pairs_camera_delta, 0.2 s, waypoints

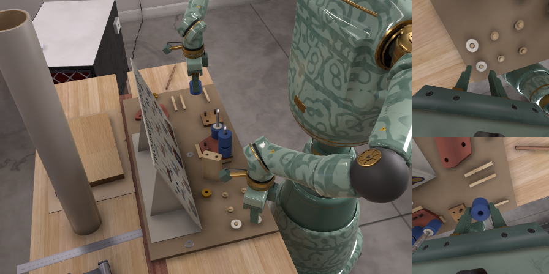R -35 -178 1410, 3 71 70, -8 -70 71, 39. L 132 193 1084, 3 72 69, 36 -65 67, 39. Base. Camera 959, -3 -72 -70

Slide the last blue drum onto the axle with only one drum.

R: position x=+13 y=+12 z=-54 rotation rx=+0.0 ry=+0.1 rz=-0.2 grip=-39 | L: position x=+0 y=+0 z=+0 rotation rx=-0.1 ry=+0.0 rz=+0.0
